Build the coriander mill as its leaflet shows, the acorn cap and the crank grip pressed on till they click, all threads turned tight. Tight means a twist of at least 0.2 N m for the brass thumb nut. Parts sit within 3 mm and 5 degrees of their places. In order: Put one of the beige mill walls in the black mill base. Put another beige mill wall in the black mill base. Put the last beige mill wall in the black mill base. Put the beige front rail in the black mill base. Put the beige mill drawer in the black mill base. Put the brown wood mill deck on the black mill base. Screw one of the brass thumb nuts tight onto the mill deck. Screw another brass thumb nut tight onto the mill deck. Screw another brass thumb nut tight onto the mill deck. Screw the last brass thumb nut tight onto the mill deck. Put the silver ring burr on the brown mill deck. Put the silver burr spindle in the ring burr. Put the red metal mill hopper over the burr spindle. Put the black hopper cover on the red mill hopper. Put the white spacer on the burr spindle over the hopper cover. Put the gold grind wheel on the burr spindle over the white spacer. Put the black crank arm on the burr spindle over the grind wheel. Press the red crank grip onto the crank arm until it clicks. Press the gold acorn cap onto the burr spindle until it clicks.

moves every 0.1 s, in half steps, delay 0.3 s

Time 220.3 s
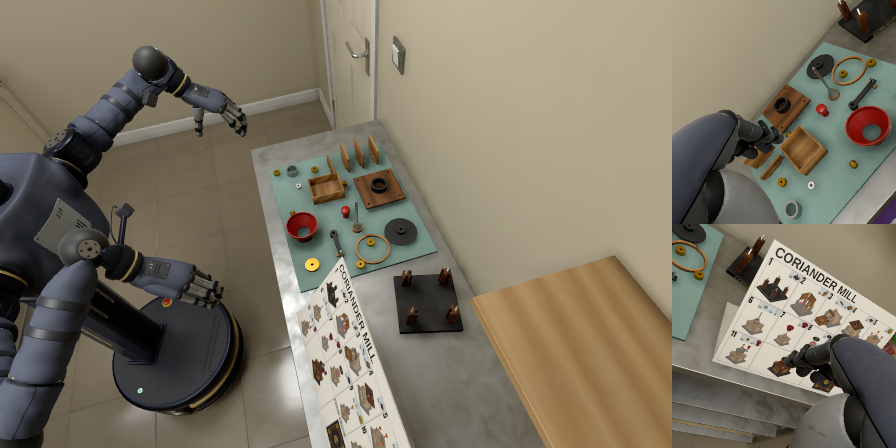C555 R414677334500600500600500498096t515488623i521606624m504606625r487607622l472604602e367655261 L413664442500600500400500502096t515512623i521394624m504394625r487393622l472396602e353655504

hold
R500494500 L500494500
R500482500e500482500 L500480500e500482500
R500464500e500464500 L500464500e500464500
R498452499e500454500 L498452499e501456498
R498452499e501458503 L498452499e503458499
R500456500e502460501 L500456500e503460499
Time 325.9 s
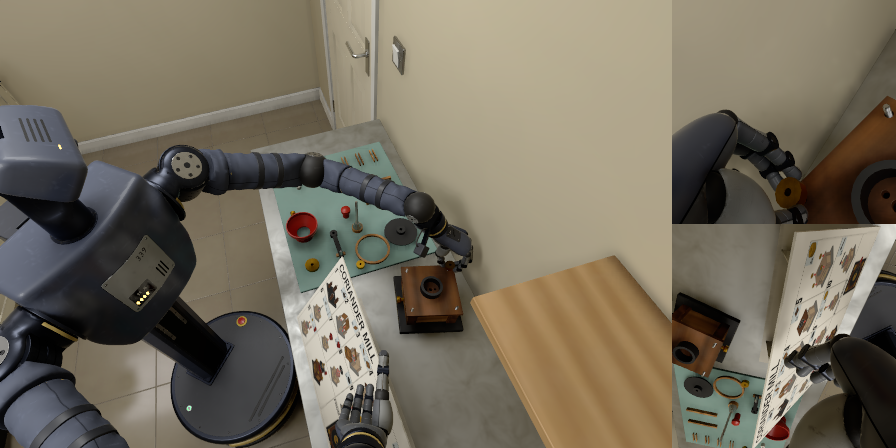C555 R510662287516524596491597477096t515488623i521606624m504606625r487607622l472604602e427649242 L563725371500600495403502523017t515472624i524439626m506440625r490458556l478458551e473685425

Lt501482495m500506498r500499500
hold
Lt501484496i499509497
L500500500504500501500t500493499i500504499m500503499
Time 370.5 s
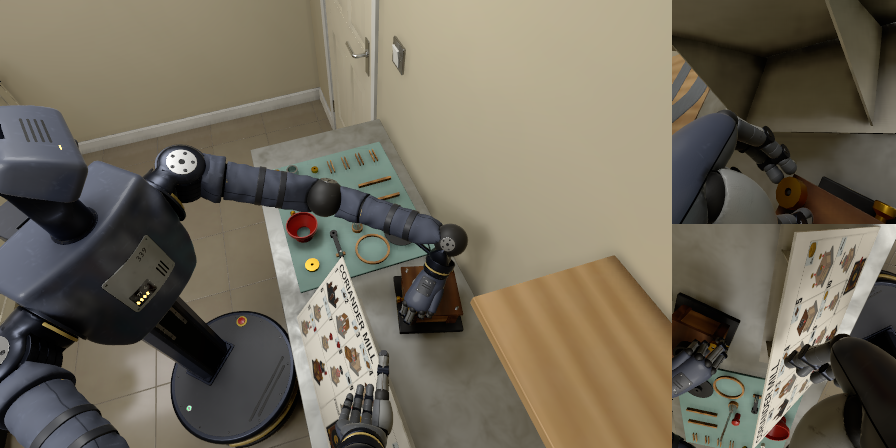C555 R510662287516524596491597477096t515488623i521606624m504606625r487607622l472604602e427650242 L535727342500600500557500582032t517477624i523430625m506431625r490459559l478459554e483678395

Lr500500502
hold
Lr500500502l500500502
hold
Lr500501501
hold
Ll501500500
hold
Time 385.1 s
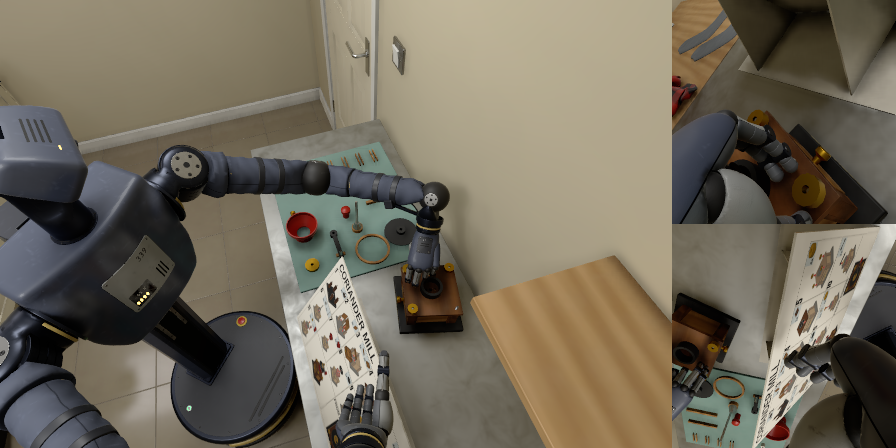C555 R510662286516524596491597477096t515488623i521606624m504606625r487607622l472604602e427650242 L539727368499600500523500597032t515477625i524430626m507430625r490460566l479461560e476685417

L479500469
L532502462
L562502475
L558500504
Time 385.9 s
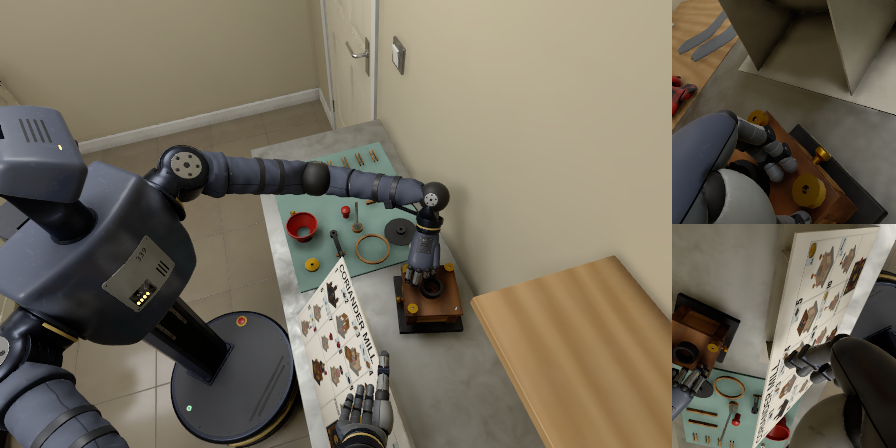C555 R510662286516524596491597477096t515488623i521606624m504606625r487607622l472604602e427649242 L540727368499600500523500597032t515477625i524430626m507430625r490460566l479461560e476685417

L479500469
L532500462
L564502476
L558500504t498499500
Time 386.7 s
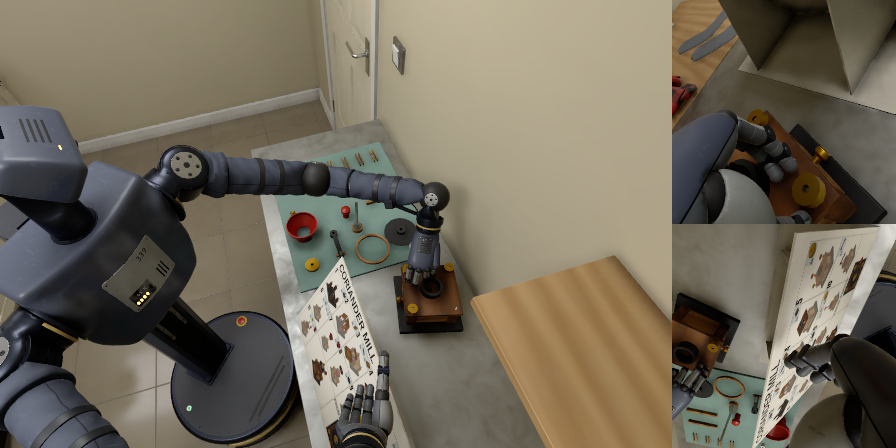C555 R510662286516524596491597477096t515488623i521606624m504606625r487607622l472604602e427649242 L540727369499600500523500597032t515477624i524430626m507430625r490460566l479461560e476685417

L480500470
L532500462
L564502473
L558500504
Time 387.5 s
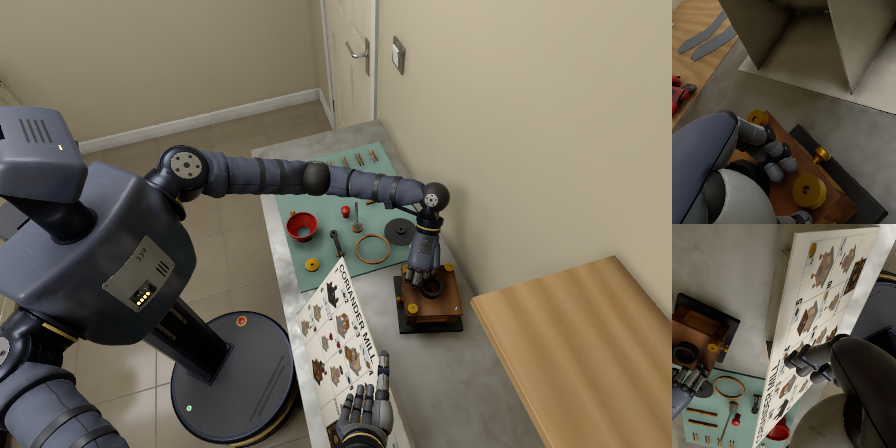C555 R510662286516524596491597477096t515488623i521606624m504606625r487607622l472604602e427650242 L539727368499600500523500597032t515477625i524430626m507430625r490460566l479461560e476685417

L473500509m500504499
hold
L501502498
hold
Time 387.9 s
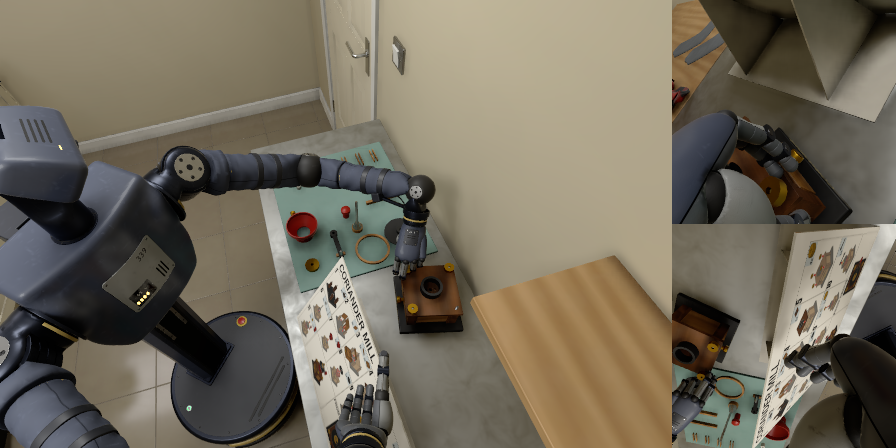C555 R510662287516524596491597477096t515488623i521606624m504606625r487607622l472604602e427650242 L530727375500600500523500597032t515476624i524430626m507428626r490460566l479461560e469688429

hold
L499500479501500498500
L506502456
L536502457
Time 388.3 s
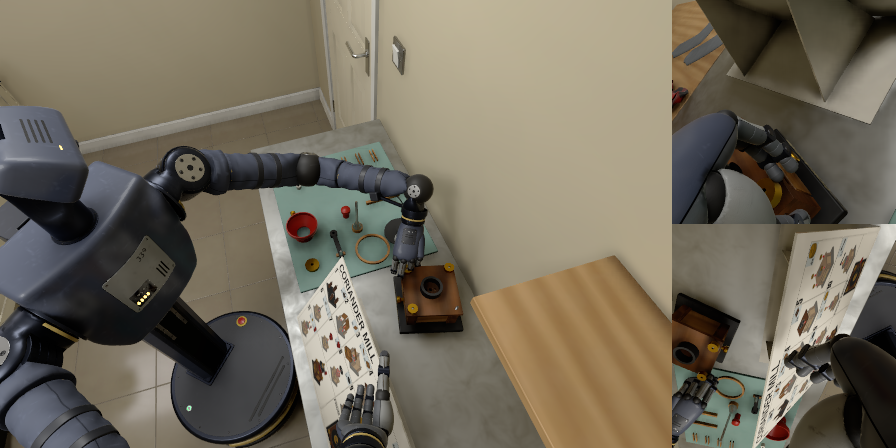C555 R510662287516524596491597477096t515488623i521606624m504606625r487607622l472604602e427650242 L530727375499600500523500597031t515476624i524430626m506430625r490460566l479461560e469688429

L561500476
L556498506
L528500529t497495499
L471500538t499499500
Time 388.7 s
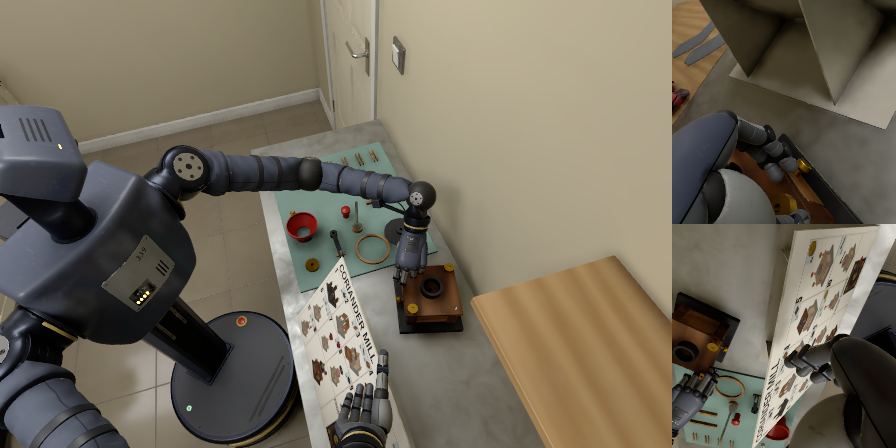C555 R510662287516524596491597477096t515488623i521606624m504606625r487607622l472604602e427650242 L533727369499600501523499597033t518478625i524430626m506430625r490460566l479461560e472688423

L425498528e448524584
L436500498
L479500469
L533500460
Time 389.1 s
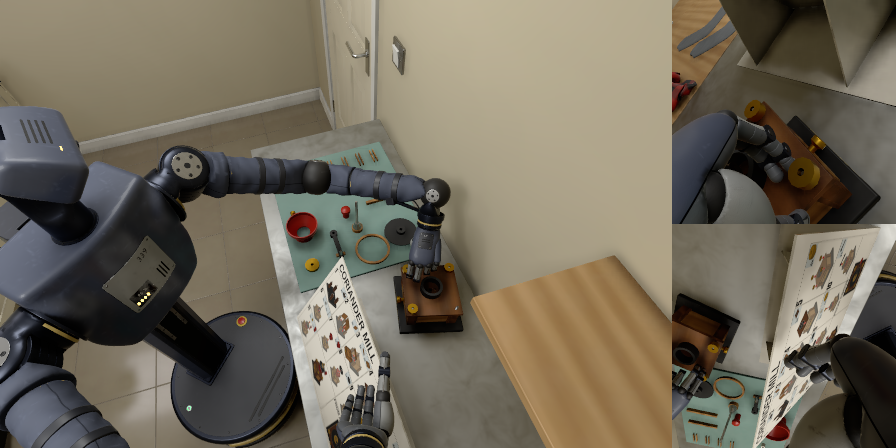C555 R510662286516524596490597477096t515488623i521606624m504606625r487607622l472604602e427650242 L538727372500600500523500597032t515476624i524427626m506430625r490460566l479461560e474686421

L565502474
L558500504
L525500530t498496499
L469498540
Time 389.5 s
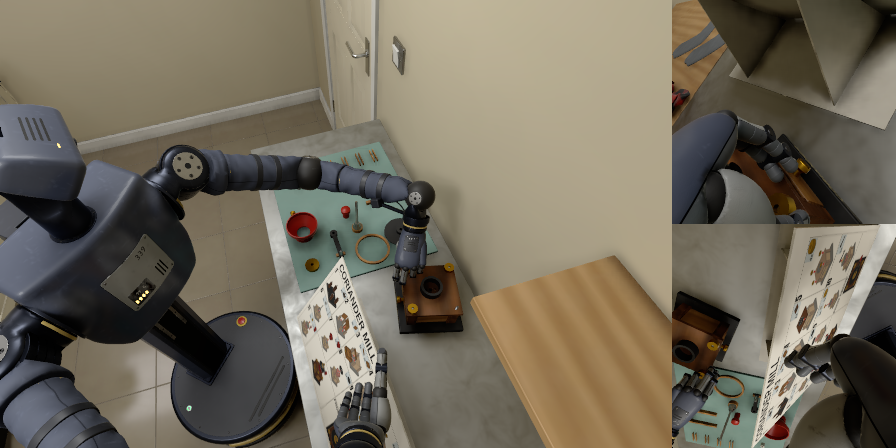C555 R509661287516524596491597477096t515488623i521606624m504606625r487607622l472604602e427649242 L533727369500600501523499597033t517478625i524430626m506430625r490460566l479461560e472688423

L425498528
L437500497
L480500470
L532500462
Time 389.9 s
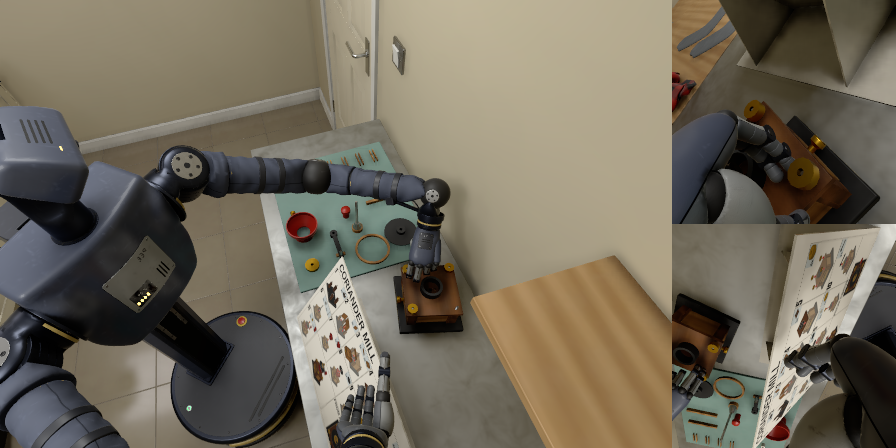C555 R510662286516524596490597477096t515488623i521606624m504606625r487607622l472604602e427650242 L538727372500600500523500597032t515476624i523427626m506430625r490460566l479461560e474686421

L564502473
L556500503t498499500
L526500528t497496500
L471500538
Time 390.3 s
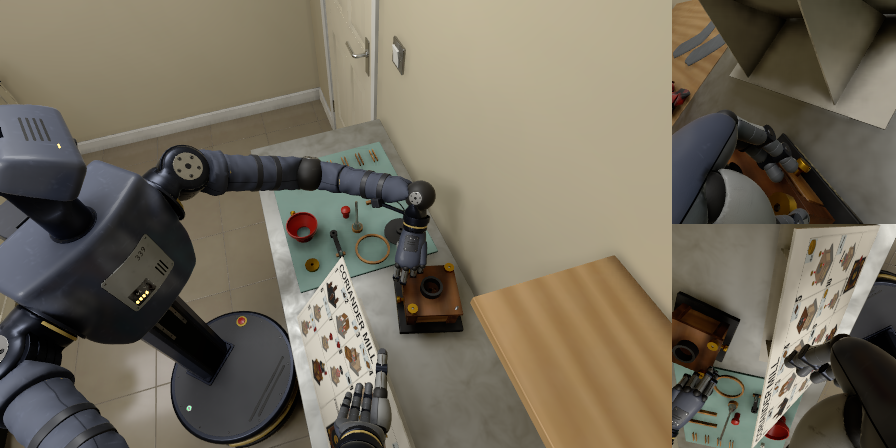C555 R510661287516524596491597477096t515488623i521606624m504606625r487607622l472604602e427649242 L533727369500600501523499597032t517477624i524430626m506430625r490460566l479461560e472688423

L425498528e451522583
L436500498e464518553
L480500470t500501500
L533500460
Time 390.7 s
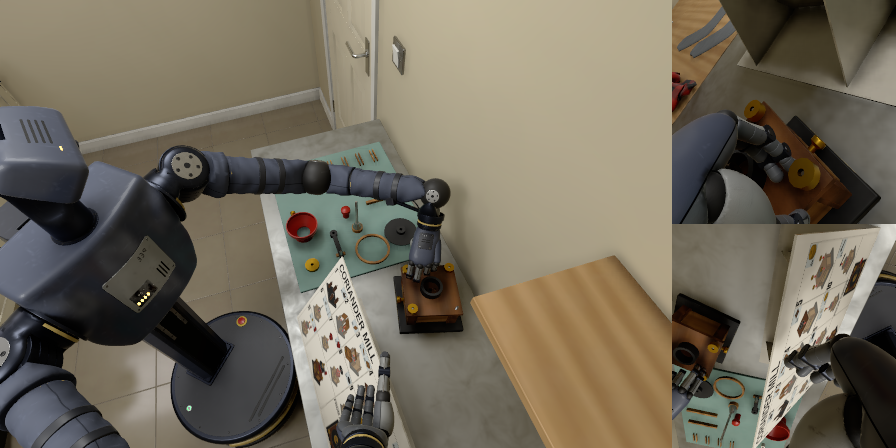C555 R510662286516524596490597477096t515488623i521606624m504606625r487607622l472604602e427650242 L538727372500600500523500597032t515476625i524428626m506430625r490460566l479461560e474686421

L564502473
L558500504
L525500530t497495499
L469498540t500498500
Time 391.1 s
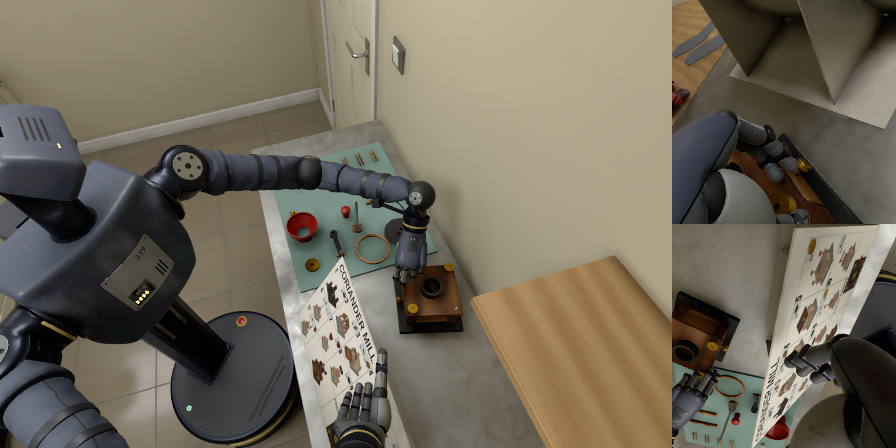C555 R509661287516524596491597477096t515488623i521606624m504606625r487607622l472604602e427649242 L533727369500600501523499597032t517478625i524430626m506430625r490460566l479461560e472688423

L425498528t500499500
L437500497
L480500470
L533500460
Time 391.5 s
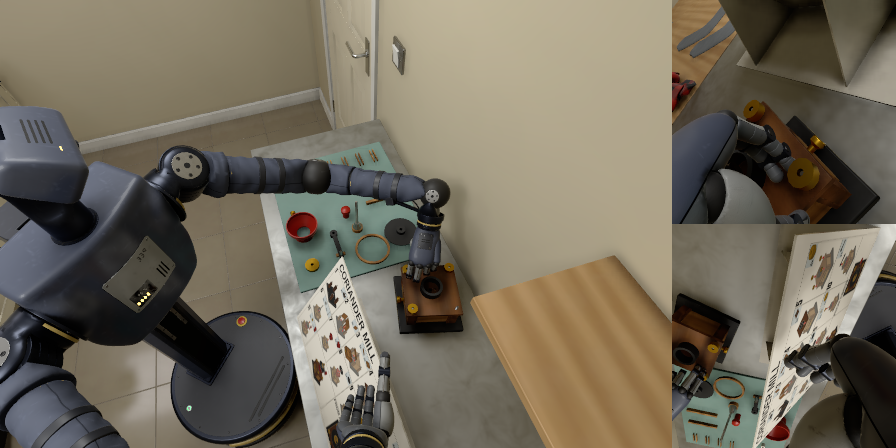C555 R510662286516524596490597477096t515488623i521606624m504606625r487607622l472604602e427650242 L538727372500600500523500597032t514476624i524427626m506430625r490460566l479461560e474686421

L564502473
L556500503
L526500528t497496499
L469500540
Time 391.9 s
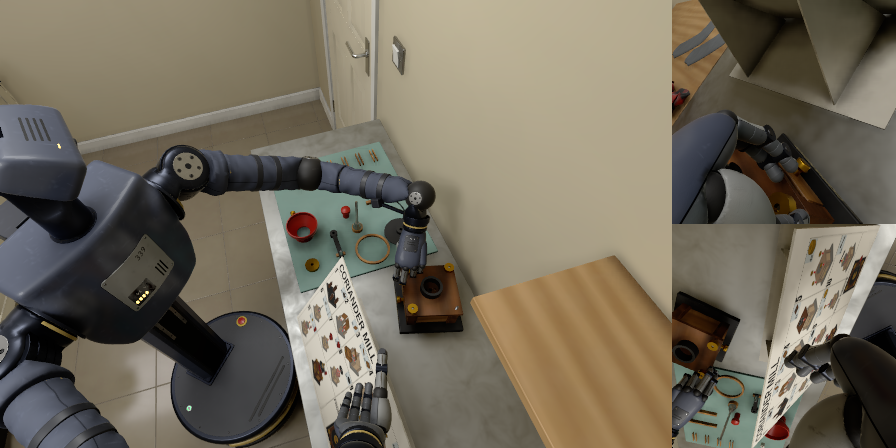C555 R510661287516524596491597477096t515488623i521606624m504606625r487607622l472604602e427650242 L533727369500600501523499597032t517477625i524430626m506430625r490460566l479461560e472688423

L425498528
L438500498t501500500e465518552
L480500470
L532500462
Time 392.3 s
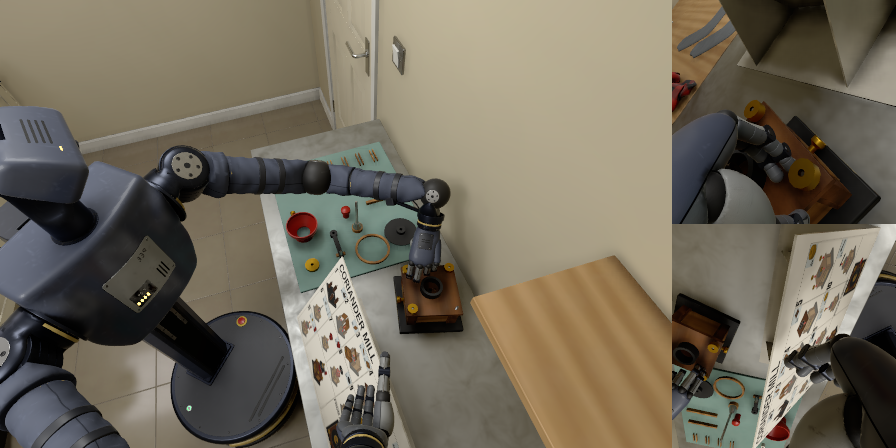C555 R510662286516524596490597477096t515488623i521606624m504606625r487607622l472604602e427650242 L538727372500600500523500597032t514476624i524427626m506430625r490460566l479461560e474686421

L564502473
L558500504t497499500
L526500528t496496499
L469500540t499499500
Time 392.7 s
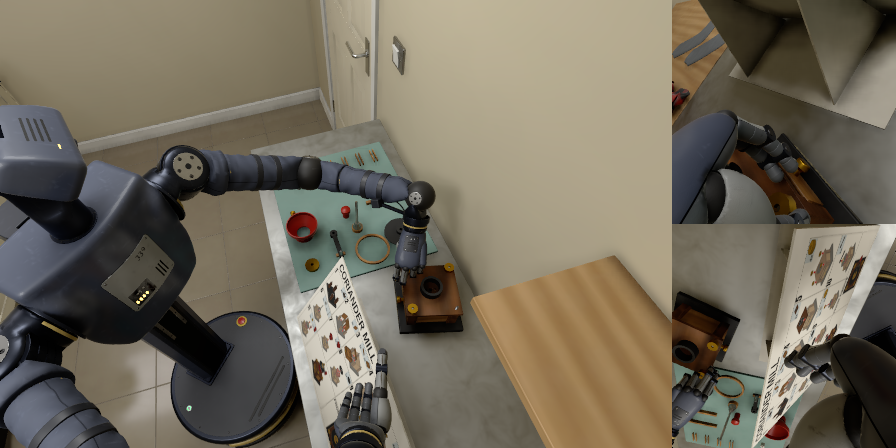C555 R510661287516524596491597477096t515488623i521606624m504606625r487607622l472604602e427650242 L533727369500600501523499597032t518477625i524430626m506430625r490460566l479461560e472688423

L424498533
L437500520
L473500509
hold
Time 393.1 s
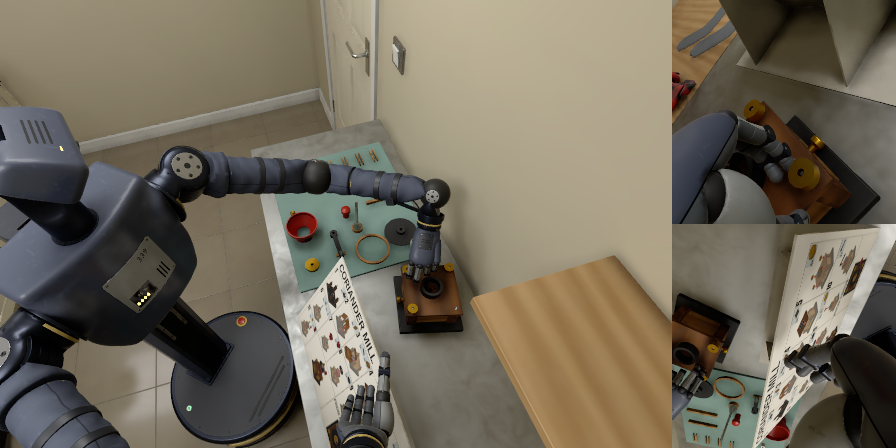C555 R510662286516524596490597477096t515488623i521606624m504606625r487607622l472604602e427650242 L538727372500600500523500597032t515476624i523428626m506430625r490460566l479461560e474686421

hold
hold
hold
L499498479
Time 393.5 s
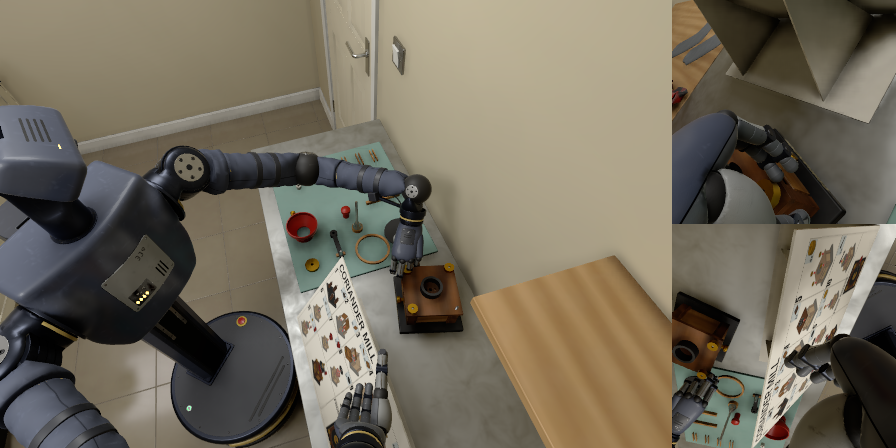C555 R510662287516524596491597477096t515488623i521606624m504606625r487607622l472604602e427650242 L529727375500600501523499597031t515476625i524430626m506430625r490460566l479461560e469689429

L507500458
L537500458
L561500476
L555498504
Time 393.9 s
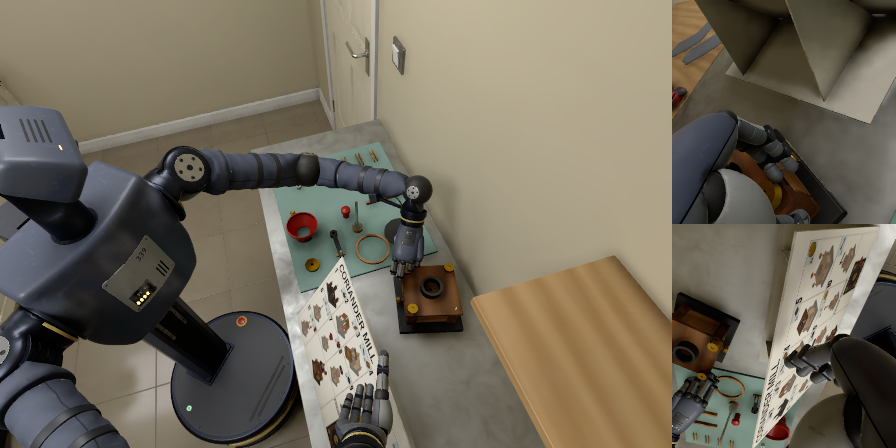C555 R510662287516524596491597477096t515488623i521606624m504606625r487607622l472604602e428650242 L530727373500600500523500597031t515476625i524430626m506430625r490460566l479461560e469689428

L528500529t497495499
L471500538t499499500
L425498528e448524584
L438500498
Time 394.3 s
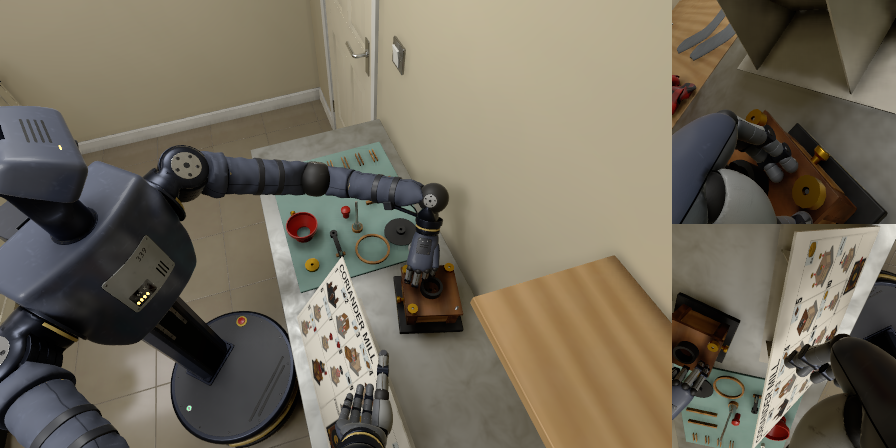C555 R510662287516524596491597477096t515488623i521606624m504606625r487607622l472604602e427650242 L539727368499600500523500597032t515477625i524430626m506430625r490460566l479461560e476686417

L480500470
L531500460
L564502473
L558500504t498498499
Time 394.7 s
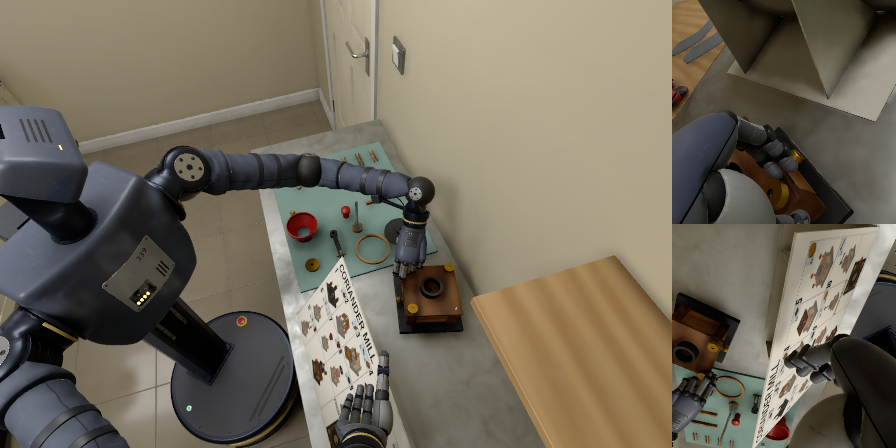C555 R510661287516524596491597477096t515488623i521606624m504606625r487607622l472604602e427650242 L530727373500600501523499597032t515476625i524430626m506429625r490460566l479461560e470688428

L526500528
L469498540
L425498528
L438500498
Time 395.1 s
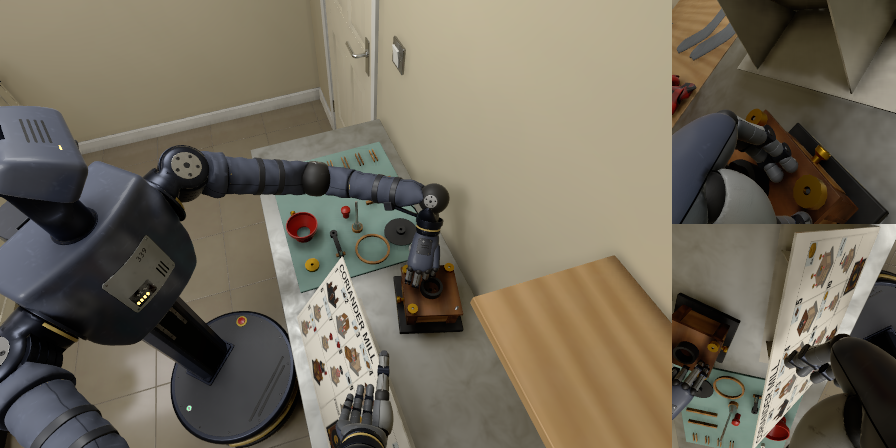C555 R510662286516524596491597477096t515488623i521606624m504606625r487607622l472604602e427650242 L540728368499600501523500597032t515477625i524430626m506430625r490460566l479461560e476685417

L480500470
L532500462
L564502473
L556500503t497499500
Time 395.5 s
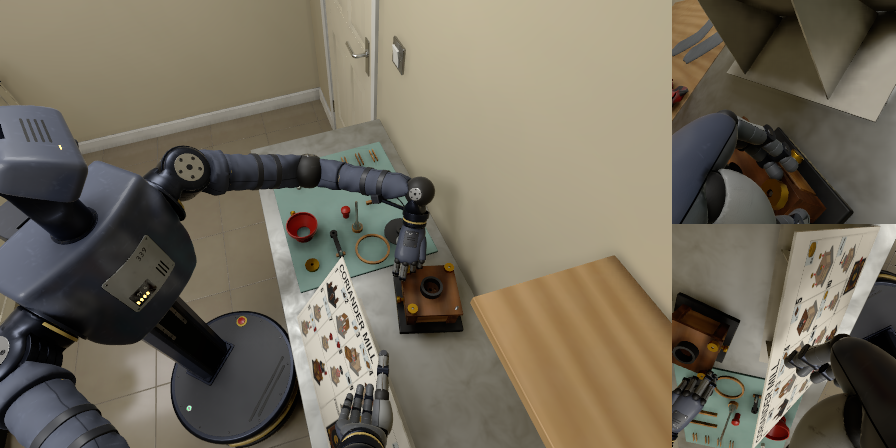C555 R510662287516524596491597477096t515488623i521606624m504606625r487607622l472604602e427650242 L530727373500600501523499597031t515476624i524430626m506429625r490460566l479461560e469689428

L526500528
L471500538
L430498529498494499500e447524585
L456500504500466500500
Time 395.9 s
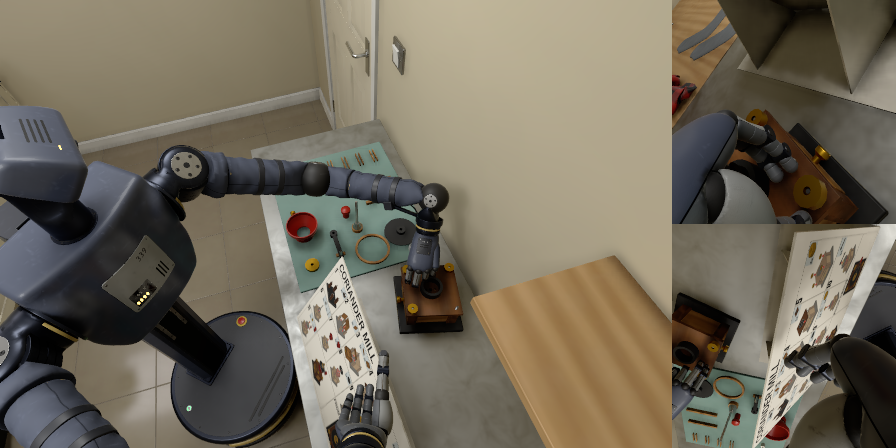C555 R510662286516524596491597477096t515488623i521606624m504606625r487607622l472604602e427650242 L539727368499600501523500597032t515477624i524430626m506430625r490460566l479461560e476686417

L509500482500434500500
L524500478500420500500m500504499
L513500490500424500500
L501500498498452499500
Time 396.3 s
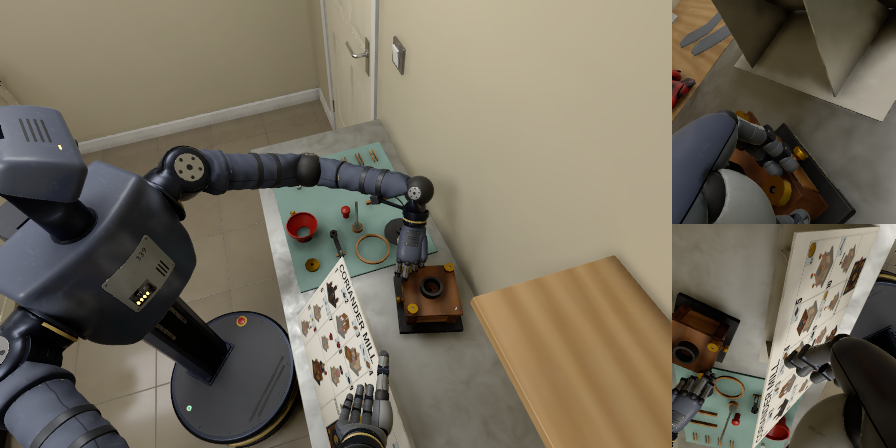C555 R510662287516524596491597477096t515488623i521606624m504606625r487607622l472604602e427649242 L532727373500600500512500599033t515476624i524430626m506427626r490460566l479461560e469689429

hold
Lm500499500
L501500498500500500500
hold
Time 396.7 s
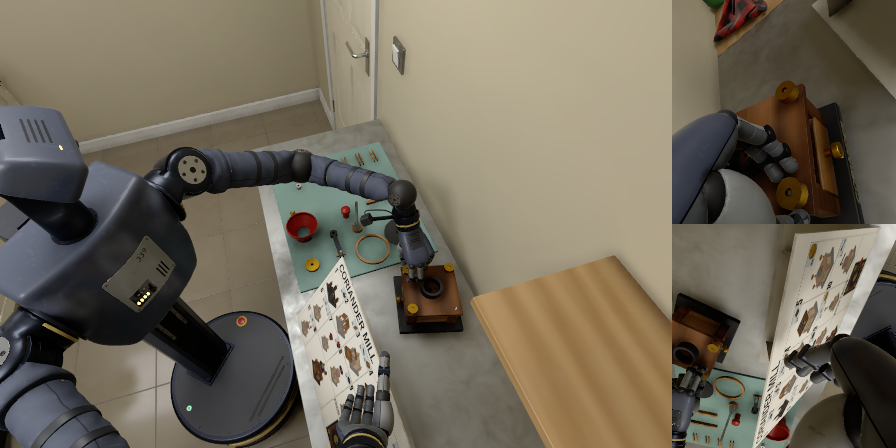C555 R510662287516524596491597477096t515488623i521606624m504606625r487607622l472604602e427650242 L535727370500600501463500593031t515476624i524430626m506431625r490460566l479461560e463691435

Lt500496500i500505500m500504500
Lt500495500m500505500
L497498500500498500500i500506500
Lt500501500i500506500m500505500
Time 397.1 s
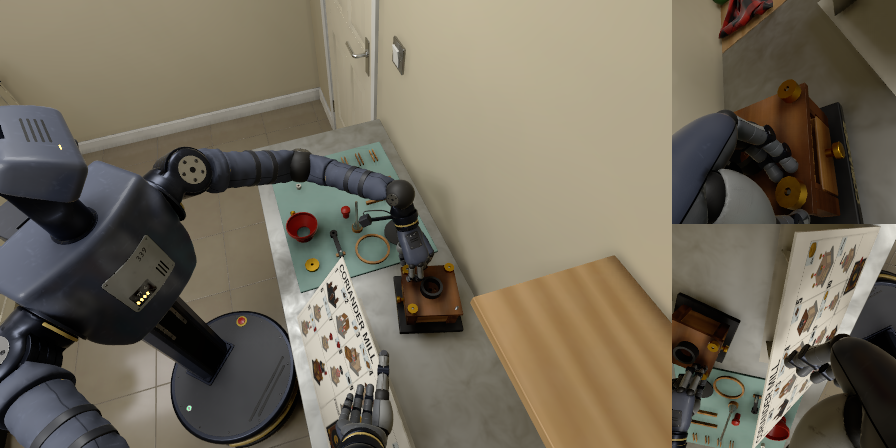C555 R510662287516524596491597477096t515488623i521606624m504606625r487607622l472604602e427650242 L535728370500600500462500592031t515476624i524430626m506430625r490460566l479461560e463691435

Lt500501500i500506500m500505500
L501500498i500506500m500505500
Li500501500m500505500
Lm500505500
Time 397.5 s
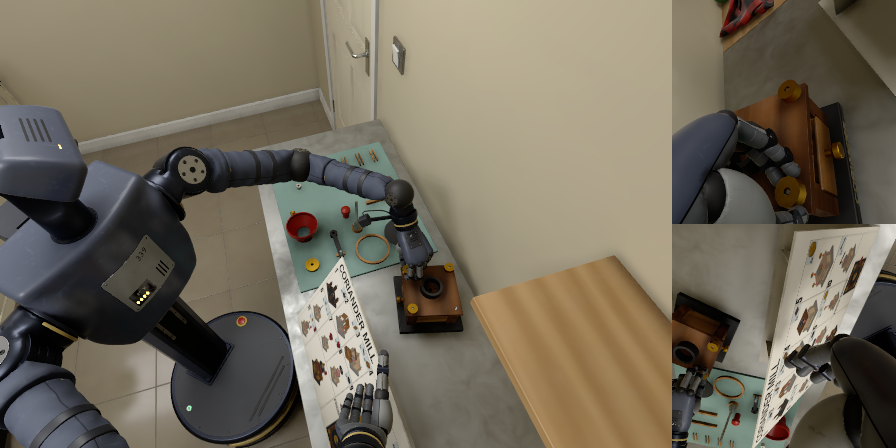C555 R510662287516524596491597477096t515488623i521606624m504606625r487607622l472604602e427649242 L535727370500600500461500592022t515473625i524437626m506435625r490460566l479461560e463691436

Lt501492498i499506498m500503498l500500499
Lt502479494i498513496m499508496r500500498l500500498
Lt503473491i497516495m499511494r500500497l501500497
hold
Lm500511495r500500497l501500497
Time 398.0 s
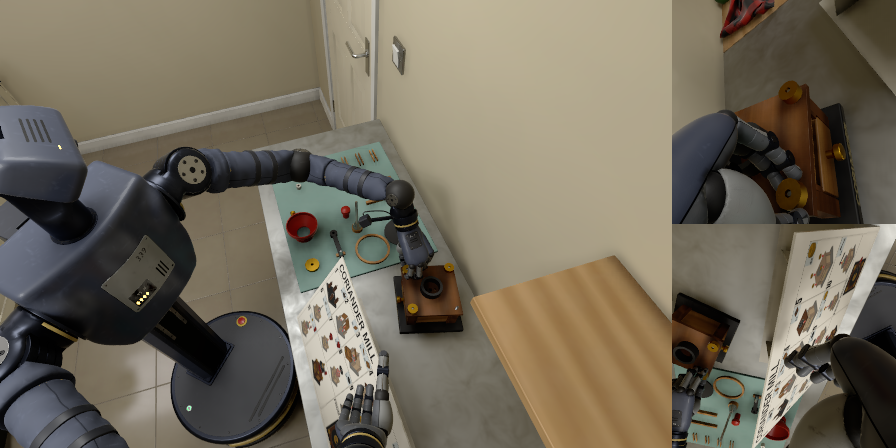C555 R510662287516524596491597477096t515488623i521606624m504606625r487607622l472604602e427649242 L535727370500600500461500592020t515475625i524439626m507440626r490460566l479461560e463691435

Li497515494r500500497
L499500502500504500500l500500497
L499500502500516500500m499511495r499500497
L499500502500528500500t504474491i497516494m499512494l500500498
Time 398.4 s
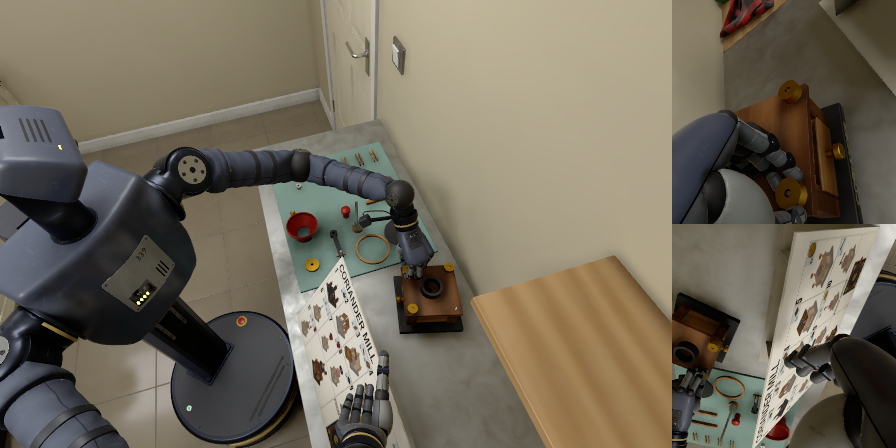C555 R510662287516524596491597477096t515488623i521606624m504606625r487607622l472604602e427649242 L535727370500600500461500592017t514472624i524441626m506440625r491460562l480461556e463691435

L499500502500536500500t504470489i497518493m499513494r500499497l500499498
L499500502500538500500t502474491i497517494m499511495
L497500500500538500500t502471489i496519492m499512494r500499498
L497500500500538500500t501468487i496521491m499513493r499499498l500499499
